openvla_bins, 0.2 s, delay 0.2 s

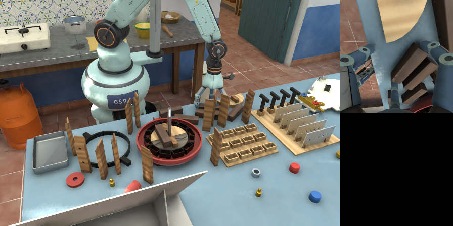R 179 -40 1185, -1 85 52, -15 51 -84, 103, tips 0 -56 148, 55 25 146, -55 26 147. Base. Camera 687, 1 -81 -59

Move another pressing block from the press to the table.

128 128 128 128 128 128 232 128 126 127 131 131 127 125 131 127 128 128 128
